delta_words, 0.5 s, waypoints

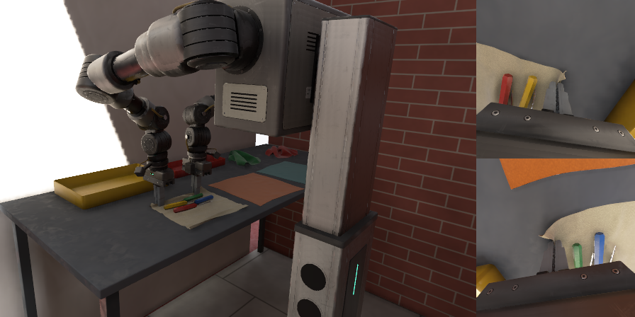R -140 435 1178, -2 100 -2, 77 0 -64, 2. L -248 435 1056, 3 100 3, -77 0 64, 2. Base. Camera 448, 1 25 97, 100 -4 0

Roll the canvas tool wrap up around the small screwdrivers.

R right 6 up 17 near 3 tipaway 1 tipleft 4 close 2 L right 5 up 16 near 6 tipaway 3 tipleft 2 close 2 B500500500
